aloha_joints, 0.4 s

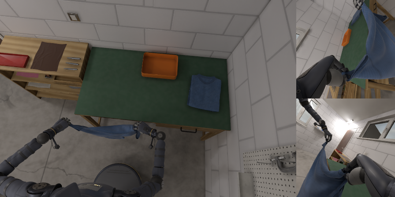R joints 11 26 -3 81 104 -70 -78, 517 -185 980, 18 65 -74, 36 65 66, 0, tips 10 47 122, 21 46 124, 3 52 128, -13 47 122, -27 49 110. L joints 22 76 -47 113 -132 20 172, 515 319 1020, 47 11 -88, -60 77 -22, 0, tips 16 -43 123, 22 -54 127, 4 -47 125, -13 -47 121, -27 -49 110. Torso joints 850. Base. Camera 237 -303 2361, 36 2 -93, 7 -100 0
[0.392, 1.326, -0.828, 1.981, -2.307, 0.346, 3.000, 0.00, 0.016, -0.043, 0.123, 0.022, -0.054, 0.127, 0.004, -0.047, 0.125, -0.013, -0.047, 0.121, -0.027, -0.049, 0.110, 0.197, 0.457, -0.055, 1.407, 1.817, -1.228, -1.356, 0.00, 0.010, 0.047, 0.122, 0.021, 0.046, 0.124, 0.003, 0.052, 0.128, -0.013, 0.047, 0.122, -0.027, 0.049, 0.110, 0.850, 0.000, 0.000, 0.000]

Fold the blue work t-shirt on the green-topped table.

[0.158, 1.134, -0.620, 1.860, -2.356, 0.358, 2.914, 0.00, 0.022, -0.083, 0.097, 0.018, -0.023, 0.111, 0.006, -0.034, 0.117, -0.013, -0.047, 0.121, -0.027, -0.049, 0.110, 0.239, 0.406, -0.088, 1.205, 1.795, -1.266, -1.633, 0.00, 0.021, 0.082, 0.098, 0.017, 0.023, 0.111, 0.006, 0.034, 0.118, -0.013, 0.047, 0.122, -0.027, 0.049, 0.110, 0.851, 0.000, 0.000, 0.000]
